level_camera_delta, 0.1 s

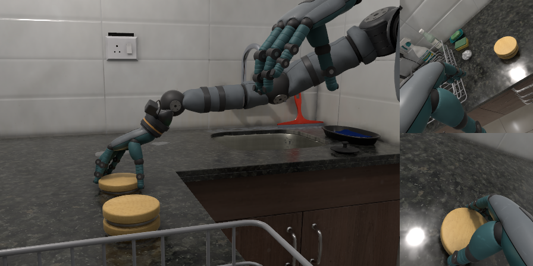R -186 277 841, -9 97 -25, -98 -4 20, 93, tips 16 -4 125, 22 104 125, 4 103 125, -13 100 121, -28 98 105. L 141 31 544, 0 100 0, 96 0 28, 96, tips 15 12 123, 21 -106 124, 4 -106 125, -13 -107 122, -28 -104 102. Camera 299, 0 19 98, 100 0 0

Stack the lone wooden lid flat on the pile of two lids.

R499495499500500500485t500548497i499472504m501484500r501490501l500500500 L500500500500500500500
